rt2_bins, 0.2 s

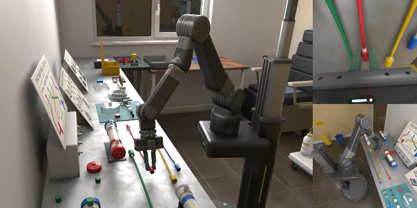R 445 294 35, -8 35 -93, -97 -25 -1, 17. Base. Camera 489 1223 663, -6 -93 -36, -100 5 3

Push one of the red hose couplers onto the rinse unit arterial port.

0 128 125 139 128 128 128 254 128 128 128
